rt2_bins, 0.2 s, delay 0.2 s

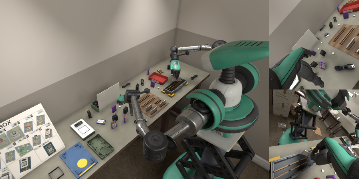R 489 -212 110, -9 4 -100, -73 67 10, 0, tips 15 41 124, 16 54 125, 6 45 63, -10 43 56, -22 42 51. L 459 329 143, 0 0 -100, -97 25 0, 96, tips 15 12 123, 21 -106 124, 4 -106 125, -13 -107 122, -28 -104 102. Base. Camera -204 863 964, 58 -52 -62, -67 -74 0

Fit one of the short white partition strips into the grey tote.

0 129 111 128 130 129 70 255 128 128 128 128 128 128 128 128 128 128 128 128 128 128 128 128 128 128 128 128 128 0 128 128 128 128 128 128 128 128 128 128 128 128 128 128 128 128 128 128
